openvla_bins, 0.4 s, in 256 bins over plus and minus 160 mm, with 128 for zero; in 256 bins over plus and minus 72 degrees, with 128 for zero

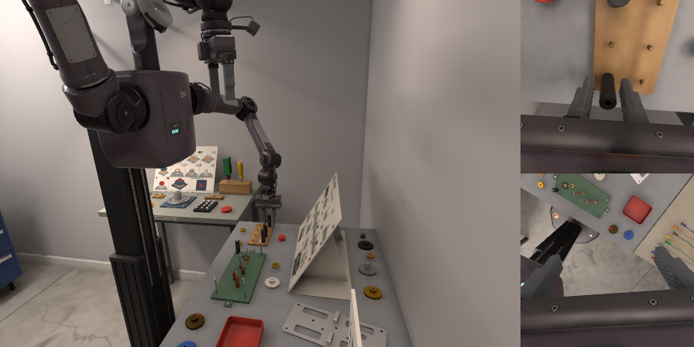R -90 -189 672, 5 95 30, 40 26 -88, 110. L 42 215 1269, 5 95 30, -97 -2 23, 30. Base. Camera 622, -5 -95 -30

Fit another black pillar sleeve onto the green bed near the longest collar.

128 128 128 128 128 128 255 128 128 128 128 128 128 0 128 128 128
